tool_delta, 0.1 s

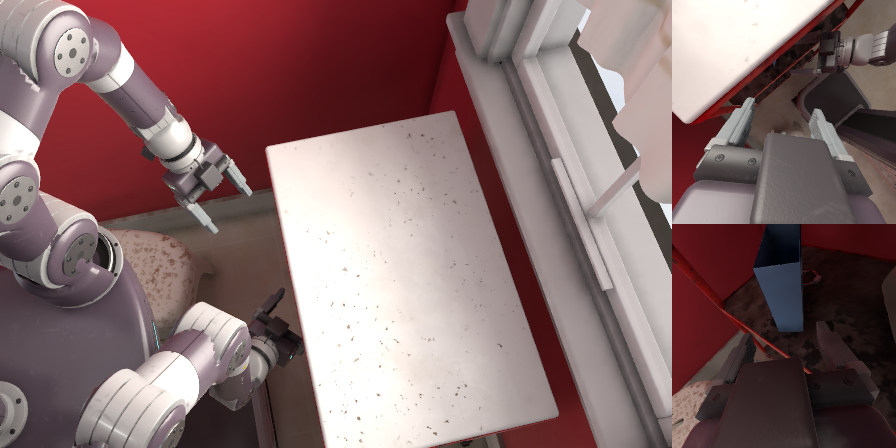R -78 1189 305, 48 48 74, 84 1 -55, 88. L -195 967 430, 38 88 -29, -61 0 -79, 79. Camera 1784, 0 92 38, 100 0 0

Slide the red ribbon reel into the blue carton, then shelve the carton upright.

R492497469516500491500 L500500500
